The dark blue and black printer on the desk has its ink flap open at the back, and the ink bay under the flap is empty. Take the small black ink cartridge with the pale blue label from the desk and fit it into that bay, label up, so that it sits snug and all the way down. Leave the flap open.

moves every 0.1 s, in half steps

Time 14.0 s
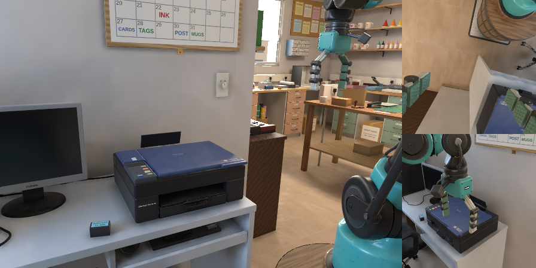C514 R598518466500600500413500451116

R499498499
R487502496
R469506491500502500496
R442512484503504500500
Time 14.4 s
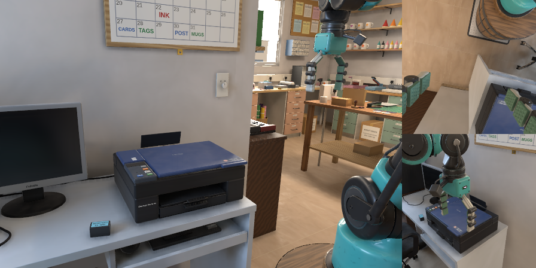C514 R593519464500600500412500452116

R420518478503504500494
R408524475503504503500
R403526475503506503500
R400524474503506503496
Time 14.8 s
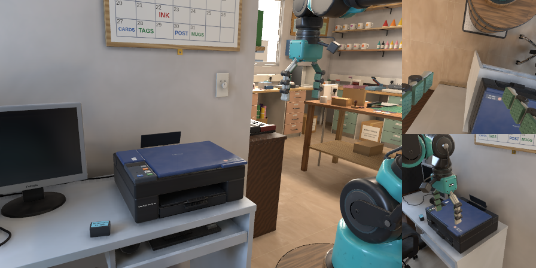C514 R573525459501600503410502456109

R400524474501506504494
R400526474501506504500
R400526474501506504500
R399524473501504504500
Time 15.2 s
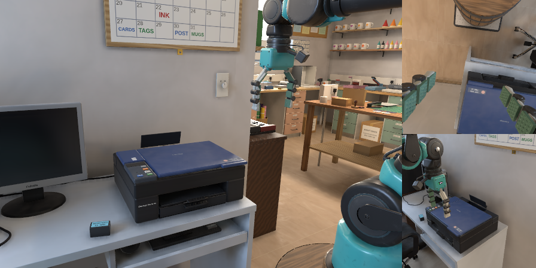C514 R551531454500600504408502460104

R399524473501504504495
R400524474501506504500
R399526476501506504497
R399526476503506503500
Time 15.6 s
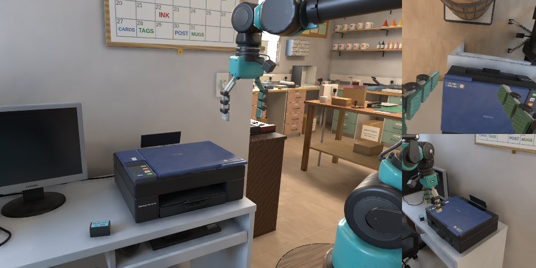C514 R529537448500600507407502464097

R400524474503506503497
R400524474501504504500
R400524474501504504497
R400526474501506504500
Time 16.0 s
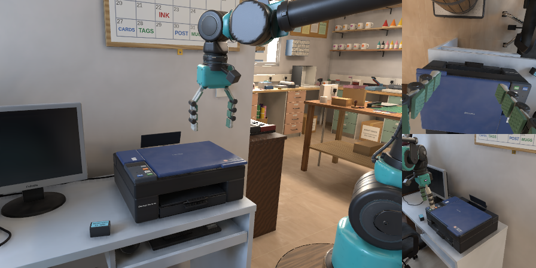C514 R507542443499600509405502468091

R399526476500506503497
R399524476500506503500
R399524476503506503500
R400524474503504503500
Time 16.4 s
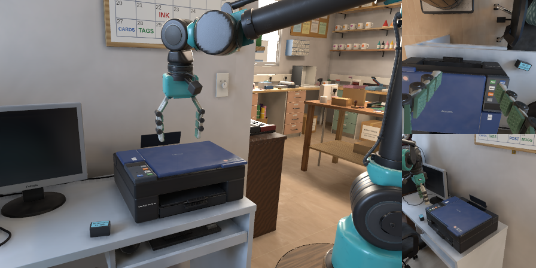C514 R485548437499599511404502472088

R400524474501504504495
R401526476501506504500
R401528476501506501497
R404532476501506501500
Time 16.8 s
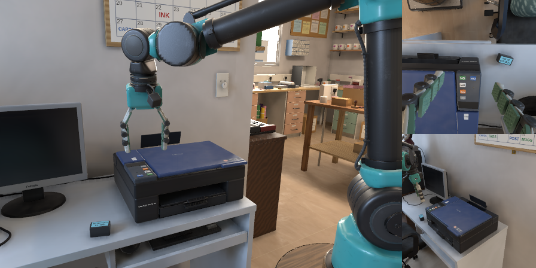C514 R463555432499599512403502476081

R408540477501504504500
R415550479501504504500
R421560479
R432572482501502501500
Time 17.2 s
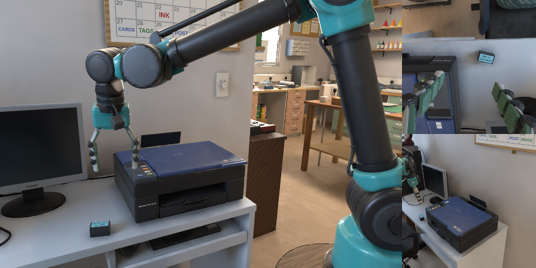C514 R445567427498599514402501479081

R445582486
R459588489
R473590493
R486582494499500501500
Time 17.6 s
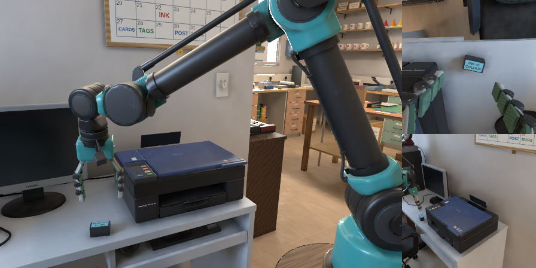C514 R436588425498599514402501479081

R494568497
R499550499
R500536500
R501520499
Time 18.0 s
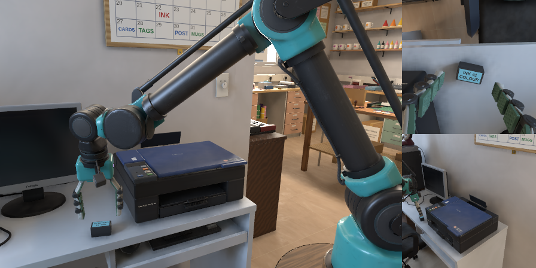C514 R435599425497599514402500479081

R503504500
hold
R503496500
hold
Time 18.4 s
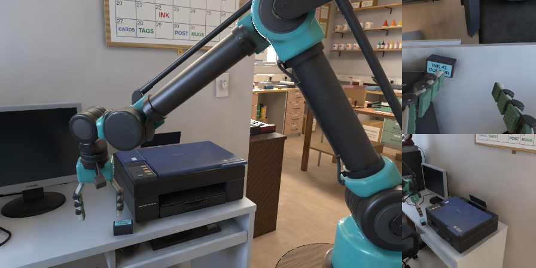C514 R435599425497599514402500479081

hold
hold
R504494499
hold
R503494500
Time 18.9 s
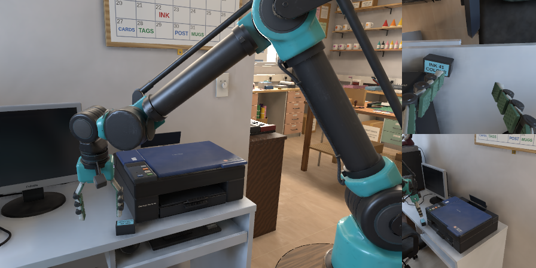C514 R436599425497599514402500479081

hold
hold
R523500503
R544502508
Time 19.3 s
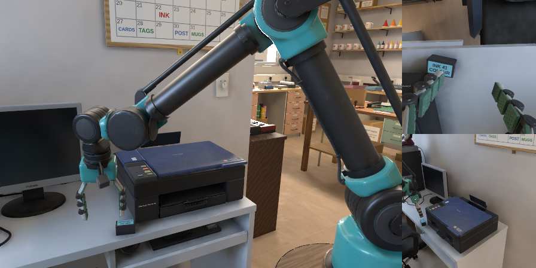C514 R439599426497599514402500479081

R559502512
R561506514
R551522512
R532536508500498500483
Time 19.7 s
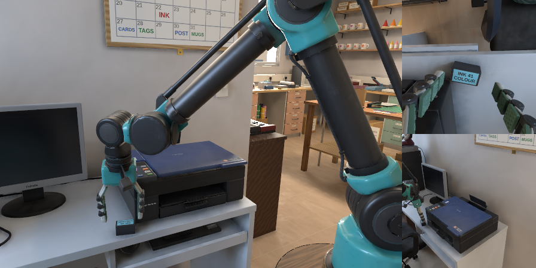C514 R450603428497599514402500479081

R516536502
R506528500
R503514500
hold
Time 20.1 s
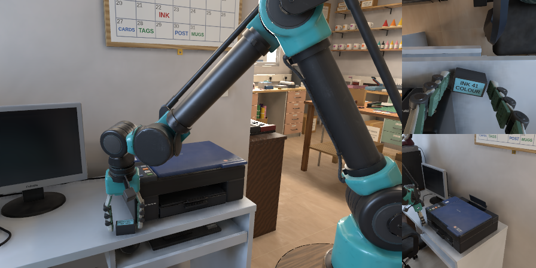C514 R451609428497599514402500478064

hold
R501496499500500500474
hold
hold
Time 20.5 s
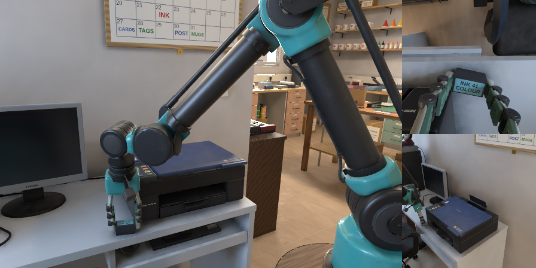C514 R451609428497599514402500478051

R501498501
hold
hold
hold
R500476497
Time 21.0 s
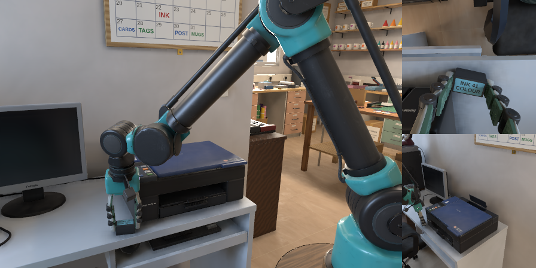C514 R451609428497599514402500478051

R497448494
R494420491
R490402490
R489392489
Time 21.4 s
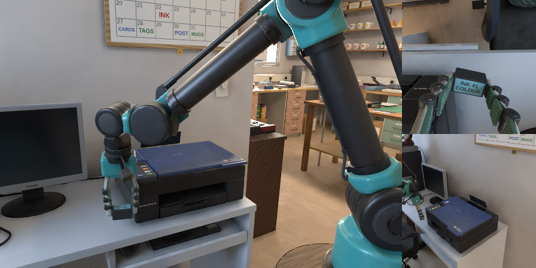C514 R449593427497599513402500479051

R489390489
R492388489
R492388491
R497394511
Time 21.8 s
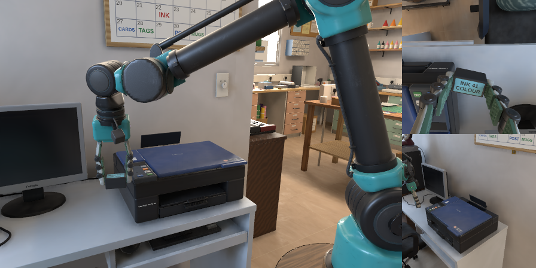C514 R447569425497599513402500478051

R507408535500498500500
R520440567500494500500
R531472592501492501500
R538492605501492501500
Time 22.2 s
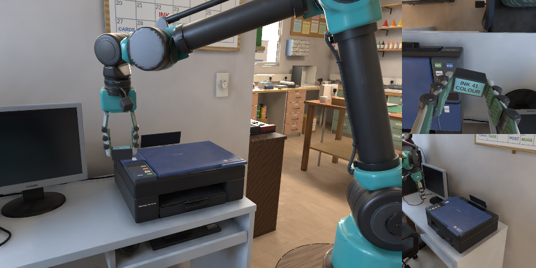C514 R450556438497599513403500475051

R538500605501492501500
R534500607503492500500
R530500608501494499500
R527500608501494499500
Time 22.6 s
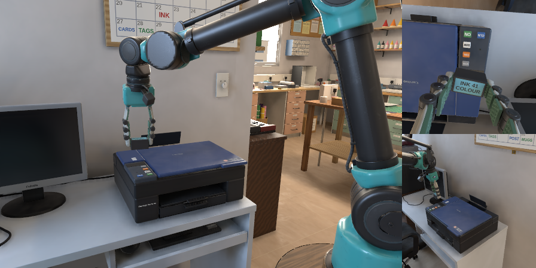C514 R457557461496599513405500469051

R525500606503492500500
R525500606503492500500
R524500608500492500500
R521500608500492500500
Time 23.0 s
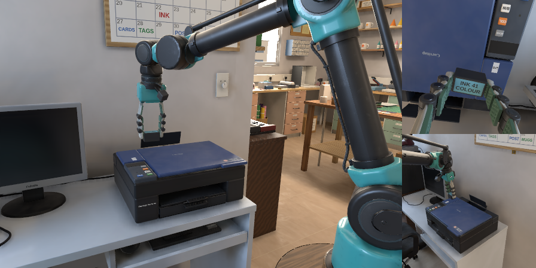C514 R462557485495599512407500464051

R520500606503492500500
R518498605503494500500
R517498601503494500500
R514500586503494500500
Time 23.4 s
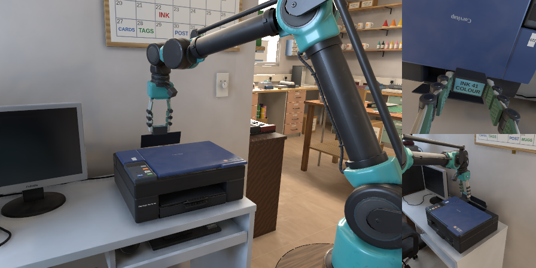C514 R466558508494599512409500459051

R513498571501496501500
R509498552
R507498535
R504496516501500499500
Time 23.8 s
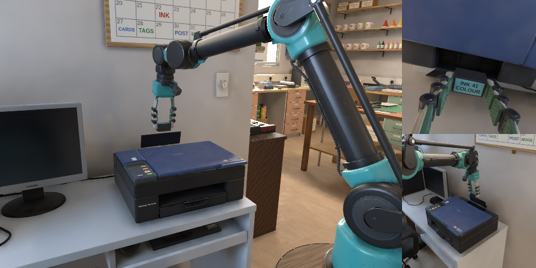C514 R468558521494599512410500457051

hold
hold
R501498499
hold
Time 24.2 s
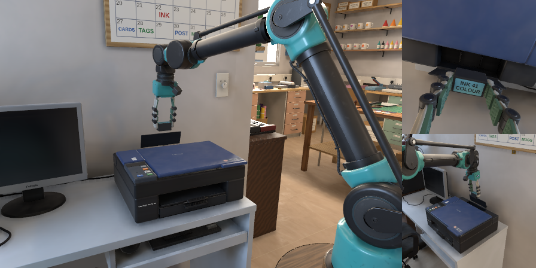C514 R468558522494599513410500457051

hold
R500496497
hold
R500496497
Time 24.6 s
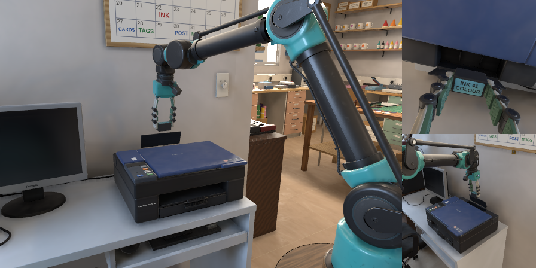C514 R468558522494599512410500457051

hold
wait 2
R501518496
R501540496
R500554497500498500500
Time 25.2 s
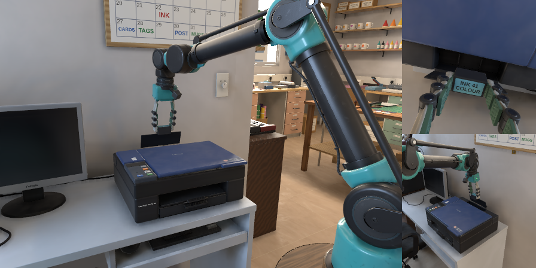C514 R468563521494599513410500457051

R500560500
R499564504
R498562507
R499554504
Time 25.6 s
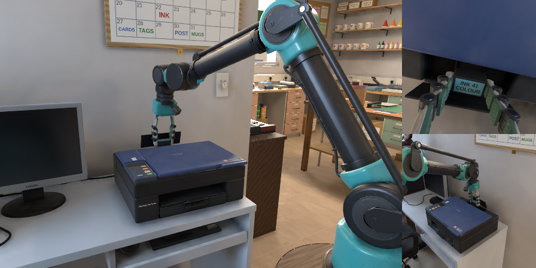C514 R467577522494599513410500456051

R500544503
R500530500
R500520500
R501514499
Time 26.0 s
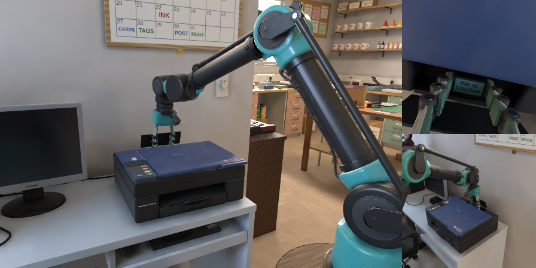C514 R467586523494599512410500456051

R501510499
R501506499
R501502499
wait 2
R501502499500500500521
hold
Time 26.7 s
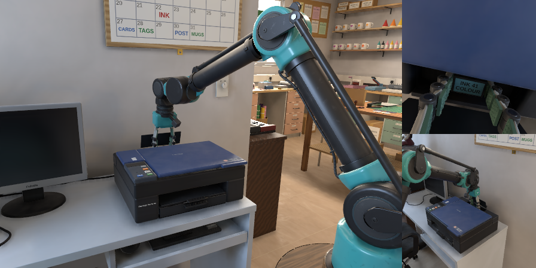C514 R467587523494599513410500456051

hold
hold
hold
hold
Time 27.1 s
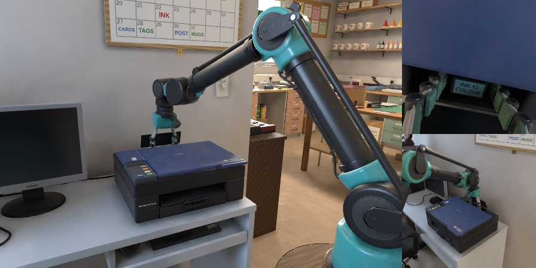C514 R467588523494599512410500456072

hold
hold
R501486499
R501470499
R501448496
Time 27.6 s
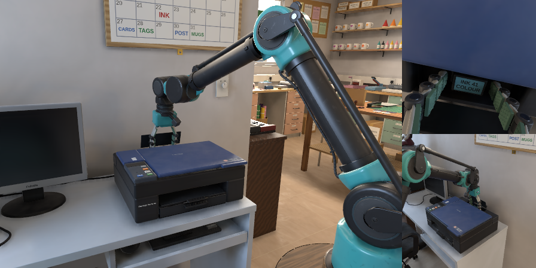C514 R467585523494599512410500456072

R504426493
R506414489
R506410489
R506414489
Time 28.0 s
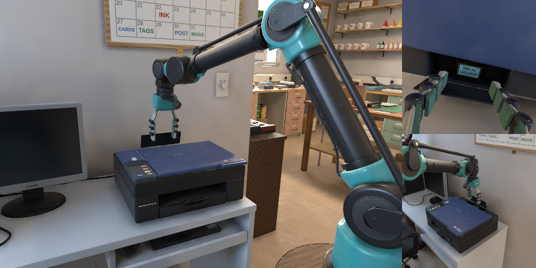C514 R468568521494599512410500456072

R506424492
R503438494
R503450494
R501466496
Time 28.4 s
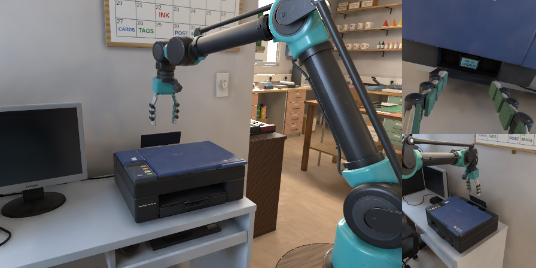C514 R469554520494599512410500456072

hold
R501496499
hold
hold
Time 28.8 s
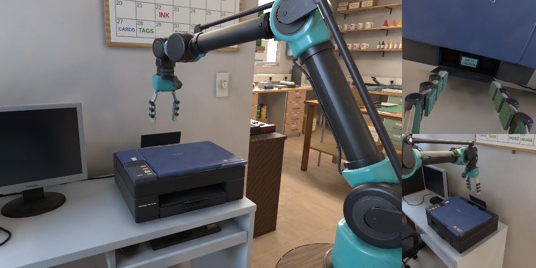C514 R469553519494599512410500456072

hold
hold
hold
hold
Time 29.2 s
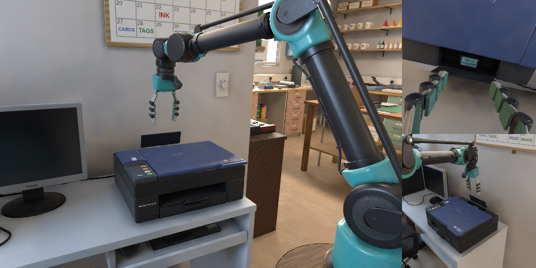C514 R469553520494599512410500456072

hold
hold
hold
hold
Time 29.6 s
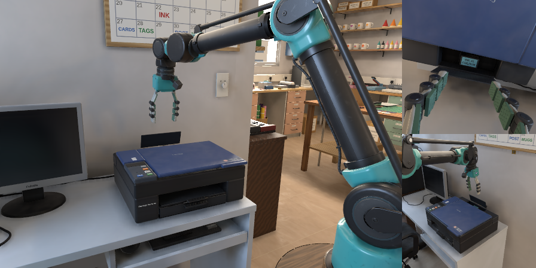C514 R469553520494599512410500456072

done
